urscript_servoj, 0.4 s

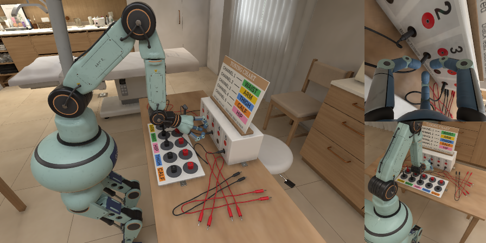R joints 7 36 139 -8 -62 61, 493 -37 62, 85 0 -52, 26 -87 42, 21, tips 0 -18 133, 16 9 133, -16 10 133. Torso joints 272. Base. Camera 232 -704 612, 18 80 -57, 97 -24 -2
servoj([0.1216, 0.6268, 2.4264, -0.1325, -1.0754, 1.0623])
rq_move(217)
set_thumb([0.000, -0.018, 0.133])
set_index([0.016, 0.009, 0.133])
set_middle([-0.016, 0.010, 0.133])
set_torso([0.272])
set_base([0.000, 0.000, 0.0000])

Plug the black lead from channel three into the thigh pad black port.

servoj([0.0706, 0.3279, 2.4625, -0.2215, -0.6290, 1.2072])
set_thumb([0.000, -0.019, 0.132])
set_middle([-0.017, 0.010, 0.132])
set_base([0.000, 0.000, 0.0001])
